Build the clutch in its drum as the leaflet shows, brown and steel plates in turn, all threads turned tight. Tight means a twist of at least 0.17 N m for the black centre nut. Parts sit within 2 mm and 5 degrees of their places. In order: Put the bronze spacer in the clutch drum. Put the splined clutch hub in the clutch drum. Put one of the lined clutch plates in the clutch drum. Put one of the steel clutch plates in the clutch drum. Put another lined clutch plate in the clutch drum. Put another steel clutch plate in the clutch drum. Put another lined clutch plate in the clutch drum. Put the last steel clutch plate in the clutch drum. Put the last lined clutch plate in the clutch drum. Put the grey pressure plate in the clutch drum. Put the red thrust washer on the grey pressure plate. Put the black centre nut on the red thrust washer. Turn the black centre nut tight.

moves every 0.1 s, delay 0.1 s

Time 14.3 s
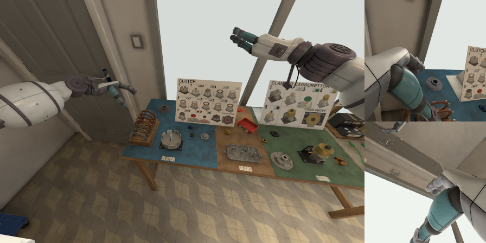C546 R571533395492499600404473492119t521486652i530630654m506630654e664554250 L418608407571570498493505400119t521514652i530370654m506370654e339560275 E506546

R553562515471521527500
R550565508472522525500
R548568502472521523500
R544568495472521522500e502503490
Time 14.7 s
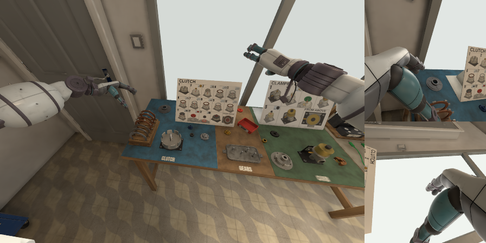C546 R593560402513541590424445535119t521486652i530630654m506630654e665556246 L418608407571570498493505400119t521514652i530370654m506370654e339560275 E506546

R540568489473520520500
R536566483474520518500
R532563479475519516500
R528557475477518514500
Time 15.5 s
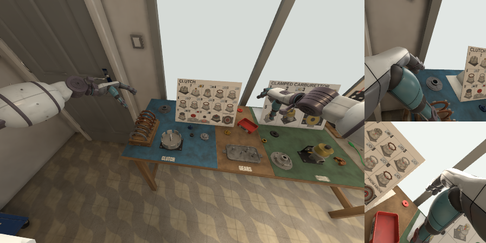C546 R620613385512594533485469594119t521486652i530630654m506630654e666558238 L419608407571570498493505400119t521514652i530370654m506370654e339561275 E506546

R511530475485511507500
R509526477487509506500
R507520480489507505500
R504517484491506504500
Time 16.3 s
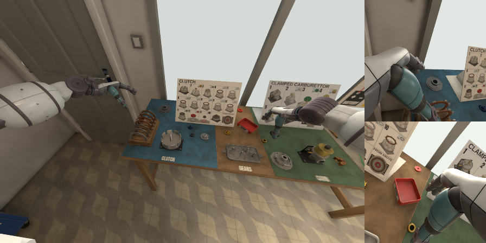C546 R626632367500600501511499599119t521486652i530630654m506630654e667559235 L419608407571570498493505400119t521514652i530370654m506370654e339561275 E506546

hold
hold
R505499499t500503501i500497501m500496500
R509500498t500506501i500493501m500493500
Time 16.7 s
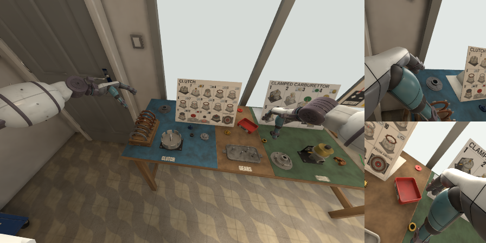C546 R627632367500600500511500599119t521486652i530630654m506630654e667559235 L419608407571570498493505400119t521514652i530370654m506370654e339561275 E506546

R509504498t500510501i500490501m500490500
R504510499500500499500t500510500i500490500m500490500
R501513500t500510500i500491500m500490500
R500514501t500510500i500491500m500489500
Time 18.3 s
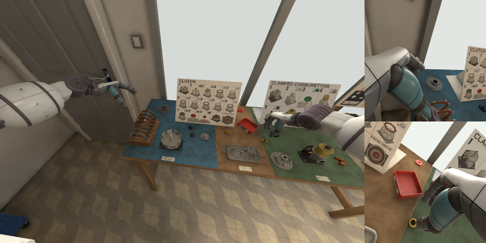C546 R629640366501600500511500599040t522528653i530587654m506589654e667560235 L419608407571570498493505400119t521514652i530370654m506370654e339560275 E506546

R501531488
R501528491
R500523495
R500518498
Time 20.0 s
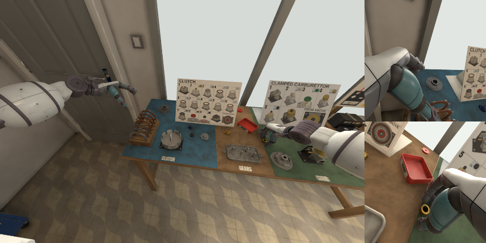C546 R630658362500600500511500599042t521527653i530589655m506589654e666565234 L419608407571570498493505400119t521514652i530370654m506370654e340561276 E506546

hold
R500500500
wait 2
Rt500502500i500497500m500498500
Rt500505500i500495500m500495500
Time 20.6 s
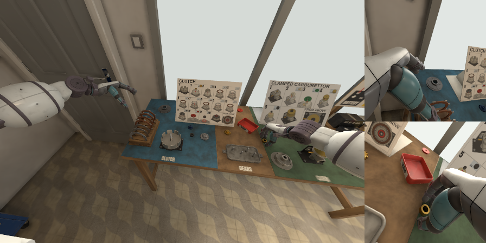C546 R630657362501600500511500599041t521528653i530589655m506589654e666565234 L419608407571570498493505400119t521514652i530370654m506370654e339560275 E506546

Ri500495500
Rt500504500i500495500m500495500
Rt500504500i500495500m500495500
Rt500504500i500494500m500495500
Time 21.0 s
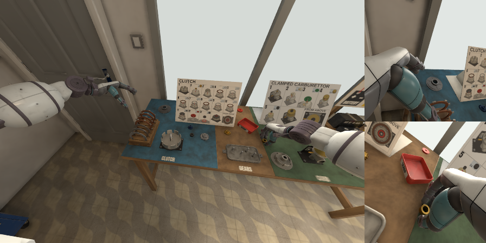C546 R630657362501600500511500599030t522533653i530583655m506583654e666565234 L419608407571570498493505400119t521514652i530370654m506370654e339560275 E506546

Rt500504500i500494500m500495500
Rt500504500i500494500m500495500
Rt500504500i500494500m500495500
Rt500499500i500499500m500495500
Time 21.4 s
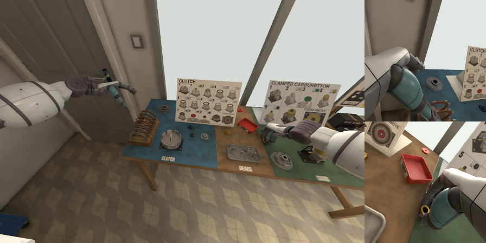C546 R630657362501600500511500599020t522537653i530577655m506576655e666565234 L419608407571570498493505400119t521514652i530370654m506370654e339560275 E506546

Ri500500499m500495500
Rt500506498i500494498m500499499
Rt500512497i500491498m500500499
Rt500513497i500491498m500499499
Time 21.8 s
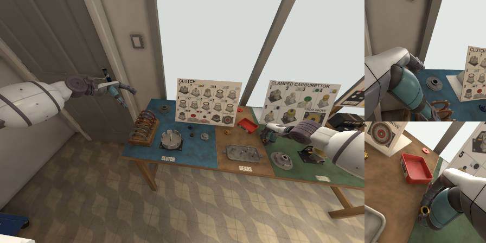C546 R630657362501600500511500599018t522536653i530575655m506574655e666565234 L419608407571570498493505400119t521514652i530370654m506370654e339560275 E506546

Rm500498499
Rt502512498
Rm500497499
Rt502512497
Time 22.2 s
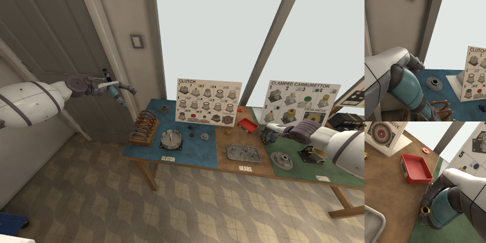C546 R630657362501600500511500599017t521537653i530575655m506574654e666565234 L419608407571570498493505400119t521514652i530370654m506370654e339560275 E506546

hold
R500497500i500491497 L500501499t500498501i500502501m500502500
R500486500m500497498 L500503495t500495501i500506501m500506500
R495475500t502513497i499490497 L500505490t500492501i500508501m500509500
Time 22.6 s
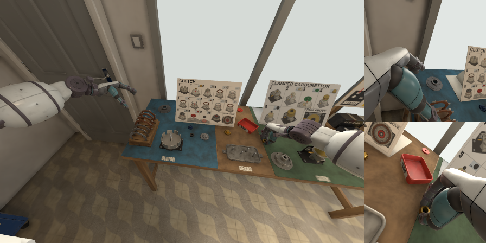C546 R630657362500600500511500599016t521538653i530575655m506574655e666565234 L418608406571570498493505400119t522512652i530372654m506371654e339560275 E506546

R482469499 L499506488t500490501i500509500m500510500
R466472499 L499507488t500489500i500509500m500511500
R453480499500499500500t503515496i500489496m501496499 L500507489t500489500i500510500m500511500
R446489499 L500508489t500490500i500510500m500511500
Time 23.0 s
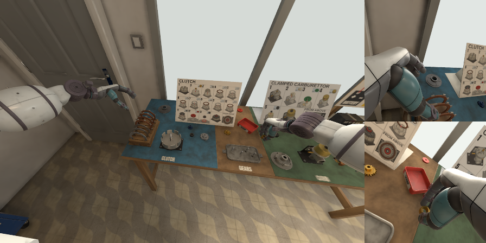C546 R620645362500600500511500599016t521538653i530575655m506574654e667562234 L419611402571570499493505400094t522499653i530385655m506384654e338560272 E506546

R444492498e493509521 L500507489t500490500i500511500m500511500
R444492498499499500500e492509524 L500506489t500489500i500511500m500511500
R444491498e490511527 L499506489t500490500i500511500m500511500
R443492498500498500500e488515528 L500508488t500491500i500511500m500510500
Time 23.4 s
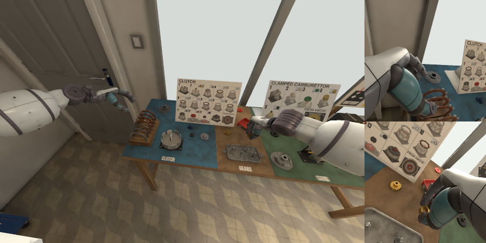C546 R597641361500600500509500600016t522538653i531575655m506574654e664566242 L418614397571571499493505400067t522486653i530399655m506399654e336559269 E506546

R444491498e487515529 L500506489t500491500i500510500m500510500
R444492498e484515532 L500506489t500491500i500511500m500511500
R444493497499499500500e482516534 L500507488t500491500i500511500m500511500
R443491498e479516536 L500506489t500490500i500511500m500511500
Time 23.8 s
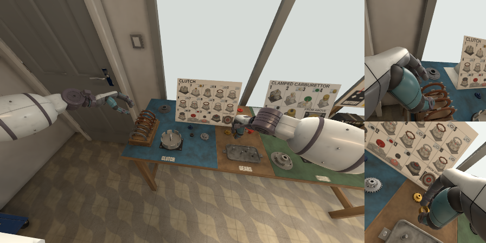C546 R574638360500600501508499600016t522538653i531575655m506574654e659572253 L419616392571571498493505400042t522475653i530412655m506412655e335558265 E506546

R443492498e476516538 L499508489t500490500i500511500m500511500
R443491498500499500500e474515538 L500506489t500489500i500506500m500505500
R444493498e471515538 L500507488t500491500i500505500m500505500
R444492498500498500500e468515539 L500507488t500495498i500506498m500503499
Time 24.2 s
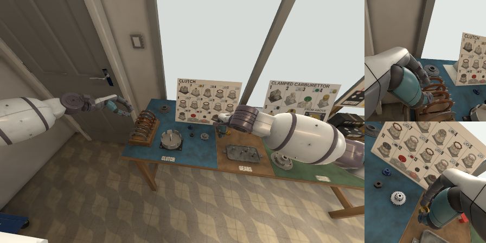C546 R551634359500600500507500600016t522538653i531575655m506574654e649579269 L419619388571571498493505400019t522463654i530424655m506423655e333557262 E506546

R444491498e466513539 L500507489t499500500i500502500m500501500
R443492497e463512539 L500507489t500501500
R443491498500499500500e460511538 L499506489t500493498i500503499m500502499
R443492498e457510537 L500508489t500499500i500499500m500501500
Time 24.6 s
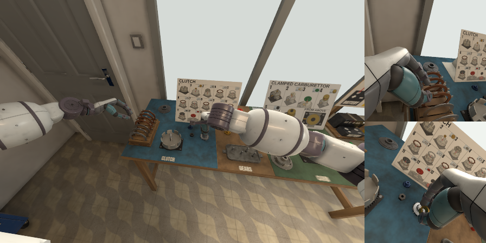C546 R527631358500600500505500600016t522538653i531575655m506574654e635584285 L418622383571571499493505400014t521461653i530427655m506425654e332556259 E506546

R444492498500499500500e455509536 L502509490i500499500
R444491498500499500500e453507534 L503508493500499500500t500497500i500502500m500501500
R444492497e452506532 L504511495t500500501i500498500m500499500
R444492498500499500500e450505530 L506511497i500498500m500499500
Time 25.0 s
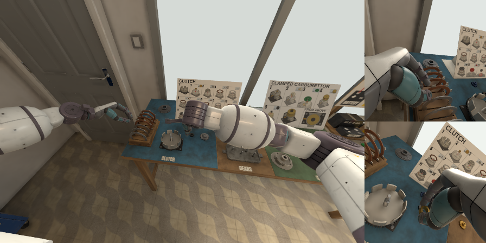C546 R504627357500600500504500600016t522538653i531575655m506574654e617588300 L419625379571571499493505400009t522457653i530428654m506426654e331555257 E506546

R446495498e451505526 L506511498
R453499498500499500500e457505520 L505509499
R472508498e475506509 L503505500
R490514499501499500500
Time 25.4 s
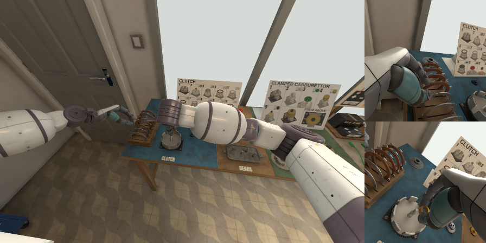C546 R484626356500600500503500600016t522538653i531575655m506574654e598590310 L422630379571571499493505400012t521458654i530425654m506425654e332557258 E506546

R500511500
hold
R501500500
hold
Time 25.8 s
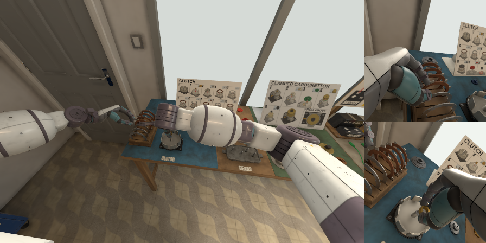C546 R482630356500600500502500600016t522538653i531575655m506574654e595592311 L422629379571571499493505400012t521458654i530425654m506425654e332557258 E506546

hold
R501503505499500502500
R502507509498500503500t503515496i499489497m500497499
R502513509498501502500
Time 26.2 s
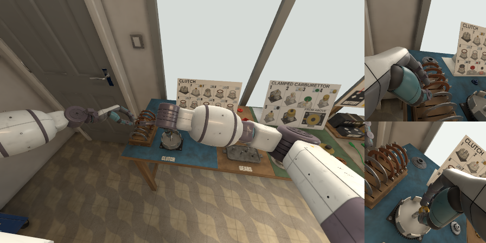C546 R483630357499600500502500600016t522538653i531575655m506574654e596592310 L422630379571571499493505400012t521458654i530425654m506425654e332557258 E506546

R501517505499500501500
R500517501
R500514500
R500509499
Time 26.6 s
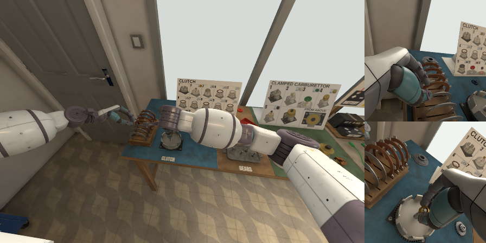C546 R483637359498600498502502600016t522538653i530575655m506574654e596595308 L422630379571571499493505400012t521458654i530425654m506425654e332557258 E506546

hold
R500500500
hold
Rt500515496
R500502500
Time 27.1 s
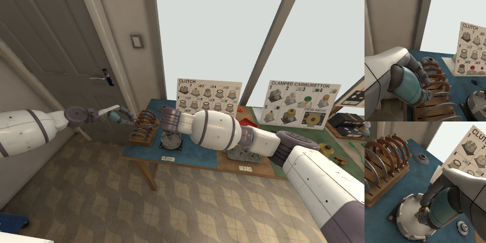C546 R483638359498600498502502600016t522538653i530575655m506574654e596597307 L422630379571571499493505400012t521458654i530425654m506425654e332557258 E506546

R500504500
R500506500
R500506501
R500506501
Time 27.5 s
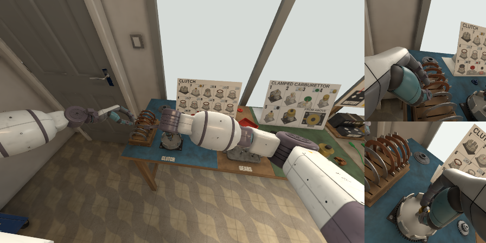C546 R483640359498600498502502600016t521538653i530575655m506574655e596597307 L422630379571571499493505400012t521458654i530425654m506425654e332557258 E506546

R500506500
R500505500
R500506500
R500506500
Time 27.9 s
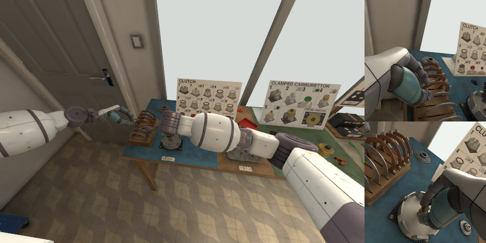C546 R483642359498600498502502600016t521538653i530575655m506574655e596599306 L422630379571571499493505400012t521458654i530425654m506425654e332557258 E506546

R500506500
R500506500
R500506500
R500506500
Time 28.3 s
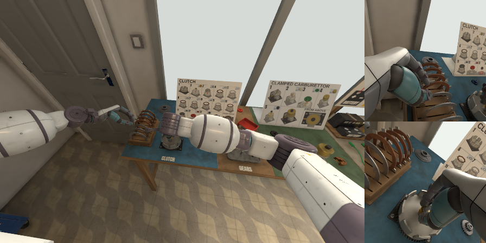C546 R483645359498600498502502600016t521538653i530575655m506574655e596600306 L422630379571571499493505400012t521458654i530425654m506425654e332557258 E506546

R500506500
R500506500
R500506500
R500506500
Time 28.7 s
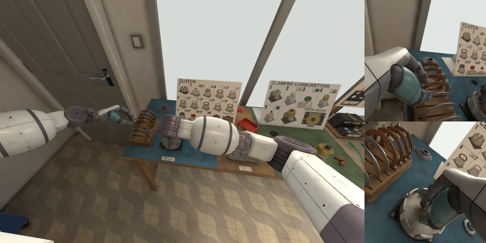C546 R483647359498600498502502600016t521538653i530575655m506574655e596601305 L422630379571571499493505400012t521458654i530425654m506425654e332557258 E506546

R500506500
hold
hold
R500500500500500500500
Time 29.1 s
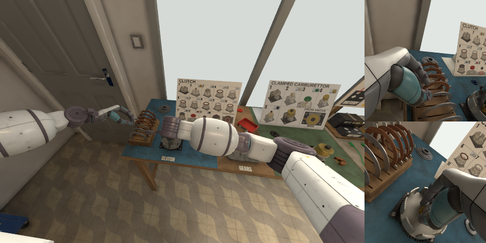C546 R483649359497600499502501600016t521538653i530575655m506574654e596602305 L422630379571571499493505400012t521458654i530425654m506425654e332557258 E506546

hold
hold
hold
hold
Rt501509498i499493498m500498499
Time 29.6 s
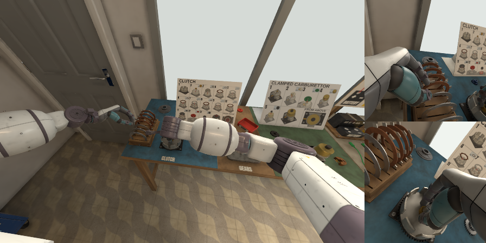C546 R483648359497600499502501600016t521538653i530575655m506574654e596602304 L422630379571571499493505400012t521458654i530425654m506425654e332557258 E506546

Rt500501500i500499500m500499500
Rt500499500i500501500m500501500
hold
Rt500500499i500501500m500501500
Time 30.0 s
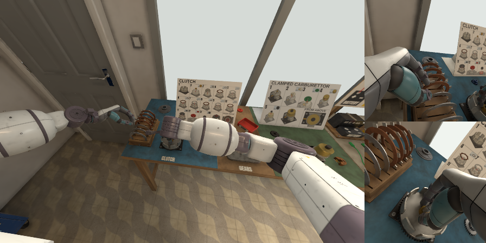C546 R483648359497600499502501600019t521536654i530576655m506575655e596602304 L422630379571571499493505400012t521458654i530425654m506425654e332557258 E506546

Rt500499500i500501500m500502500
Rt500496500i500504500m500505500
Rt501493500i500511499m500508500
Rt501492500i500514499m500510500
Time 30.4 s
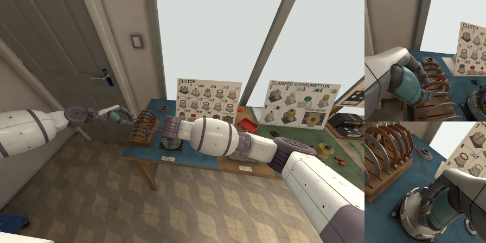C546 R483648359497600499502501600024t521533654i530578655m506578654e596602304 L422630379571571499493505400012t521458654i530425654m506425654e332557258 E506546

Rt501496499i500509499m500511500
Rt500499500i500502500m500511501
Rt500501500m500511501
Ri500498500m499511502
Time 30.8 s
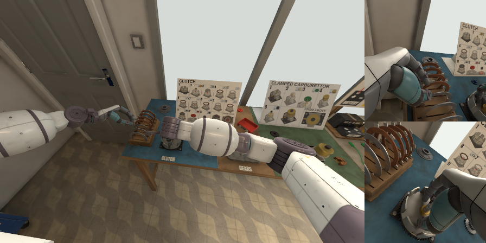C546 R483648359497600499502501600037t521528653i530589654m506583653e596602305 L422629379571571499493505400012t521458654i530425654m506425654e332557259 E506546

R501501504m499511502
R501496504m499512503
R501485504
R501472504m499512502
R501464503e500483510
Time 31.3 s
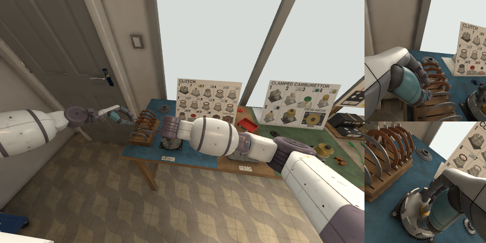C546 R482646359498600499502501600039t521529653i530588654m506588654e596601305 L422629379571571499493505400012t521458654i530425654m506425654e332557258 E506546

R500464501m500498500e500482511
R500472500m501493499
R500483499m501492499
R500492500
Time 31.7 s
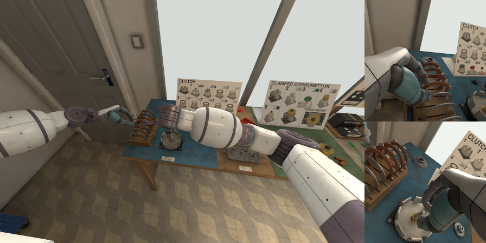C546 R483632359497600499502501600041t521529653i530588654m505592655e596595308 L422630379571571499493505400012t521458654i530425654m506425654e332557258 E506546

hold
R500500501
hold
Ri499501501
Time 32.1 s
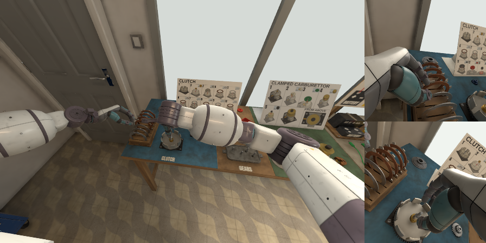C546 R483630359497600499502501600038t521529653i530588654m506588654e596594309 L422630379571571499493505400012t521458654i530425654m506425654e332557258 E506546

Rt499493501i498509502m500492496
Rt500478502i496521502m501478478
Rt500466500i494533499m502468454
Rt501467497i494531496m502477452
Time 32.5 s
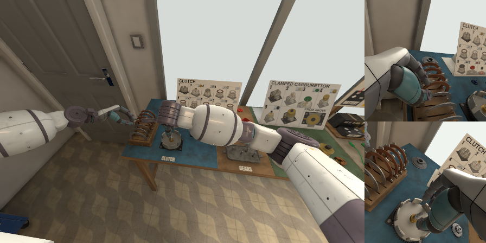C546 R483630359497600499502501600046t521520655i528598657m506576647e596594309 L422630379571571499493505400012t521458654i530425654m506425654e332557258 E506546

Rt500478496m501491465
Rt500490498i498508498m501498487
Rm500500494
Rm500501497
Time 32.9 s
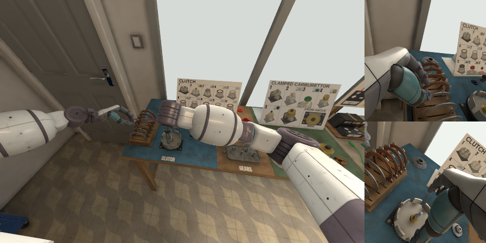C546 R483630359497600499502501600084t521487652i522629653m508554596e596594309 L422630379571571499493505400012t521458654i530425654m506425654e332557258 E506546

hold
R506500499t500502501i499497501
R520501496t500506502i499494502
R537503493t500509501i500491501e535497483
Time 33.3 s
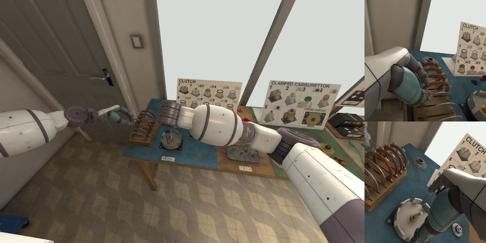C546 R483630359497600499502501600084t521487652i522629653m508555593e596594309 L422630379571571499493505400012t521458654i530425654m506425654e332557258 E506546

R550504491t500510501i500490501e546495476
R556504490500500500500t500510500i500491500e551493471
R558504489t500510500i500491500e552493467
R557503490t500510500i500490500e551490464
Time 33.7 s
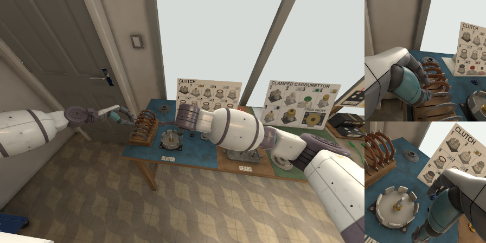C546 R502632356498600499502501600066t522499654i521616655m508555593e614593299 L422630379571571499493505400012t521458654i530425654m506425654e332557258 E506546

R557504490t500510499i500489498e549488461
R557504490t500509496i500489492e547486459
R558505489t501509490i502490487e545485457
R558504490500500499500t502510485i503491484e542483455
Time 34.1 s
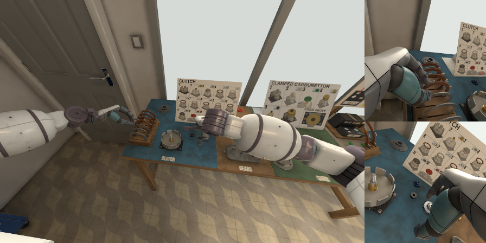C546 R525633352498600499502501600045t522512652i522601652m508555593e634588283 L422630379571571499493505400012t521458654i530425654m506425654e332557258 E506546

R558504490t502508485i503492489e540480453
R557504490t501505490i501497494e537478452
R557505490t500505495i500498499e534477451
R557503490t500503497i500499499m500500499e531475451
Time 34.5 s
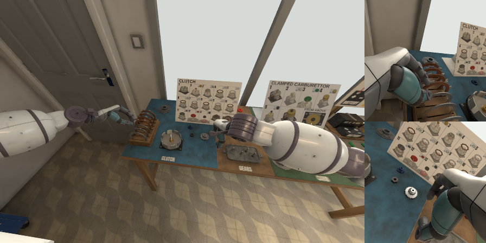C546 R549635347499600499502501600029t524523635i525590636m508555593e651581264 L422630379571571499493505400012t521458654i530425654m506425654e332557258 E506546

R558504490t500498501i500499500e528473451
R558505489t500501500e524473451
R558503490e520472452
R557504490m500500501e517472454
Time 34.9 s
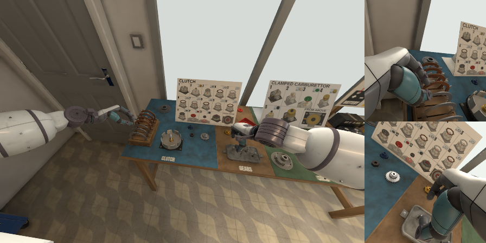C546 R573637343499600499502501600027t524524634i525590635m508555592e663570243 L422629379571571499493505400012t521458654i530425654m506425654e332557258 E506546

R557504490e513473457
R558504490500501499500e511474458
R558504490e509473460
R558505490
